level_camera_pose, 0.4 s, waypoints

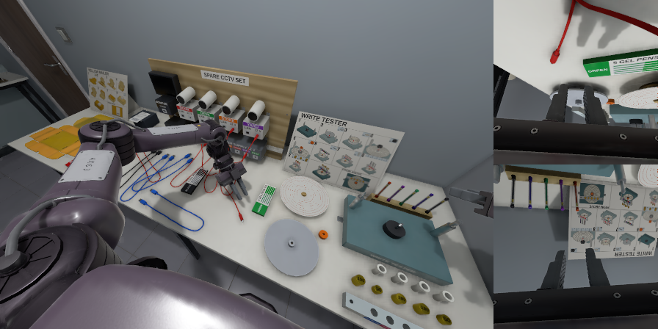R 531 344 229, 12 61 78, -99 0 16, 26. L -20 570 377, 44 74 -50, 75 0 66, 21. Base. Head 24 46. Camera 659, 0 72 69, 100 0 0
R633586307512561578401500516026 L495642344544574450575500566021 B500500500 E500500

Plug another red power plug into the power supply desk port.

L493653333524577440593500537021
